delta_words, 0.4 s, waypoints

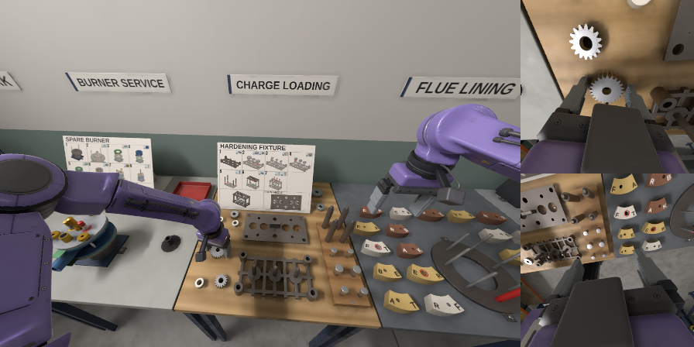R 336 342 283, 0 100 0, 100 0 -6, 94. L -155 620 318, 1 100 0, 95 0 -31, 70. Base. Camera 1485, 0 63 78, 100 0 0

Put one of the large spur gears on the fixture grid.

R right 0 L right 0 close 25 B500500500
